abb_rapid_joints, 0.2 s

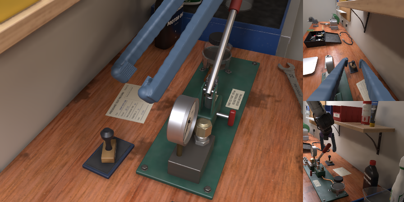R joints 111 40 108 70 54 40, 77 -761 176, 68 -34 -65, -44 -90 0, 65. Torso joints 258. Camera 590 -503 587, -71 -31 -63, -40 92 0
MoveAbsJ [110.5,39.8,108.3,69.9,53.8,40.4], vmax, fine, tool0;
g_MoveTo 64.6;
Set_torso [257.7];

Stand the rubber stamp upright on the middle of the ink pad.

Stop;
